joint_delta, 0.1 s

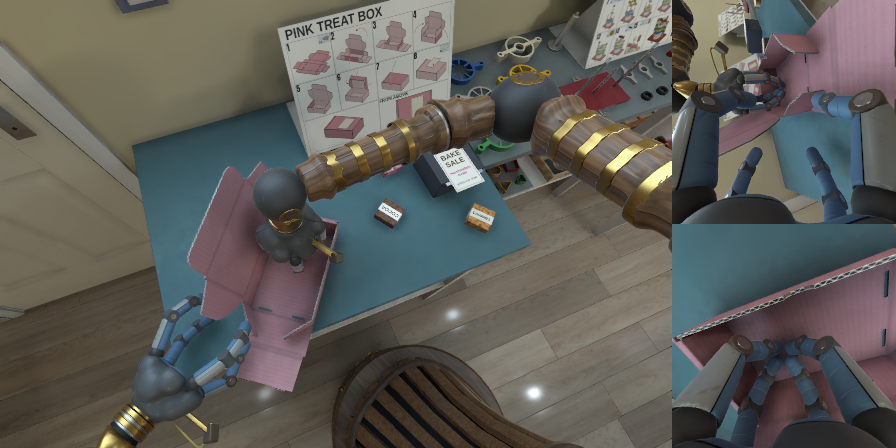R joints 35 66 -98 104 64 -89 15, 614 -62 20, 2 -1 -100, 55 83 0, 14, tips 0 -17 178, 16 0 178, 0 17 178, -17 0 178. L joints 42 4 -22 106 75 -103 -28, 578 151 82, 19 -92 -34, -74 10 -67, 111, tips 0 65 179, 65 0 179, 0 -65 179, -65 0 179. Torso joints 361. Base. Camera 388 53 763, 26 -28 -93, -71 -71 2

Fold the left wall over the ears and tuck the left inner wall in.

R500491487484492515493507t500497502i505501502m501504502r496500501 L516500483491498504492499t500500500i499500500m500500500r501500500 T506 B500500500
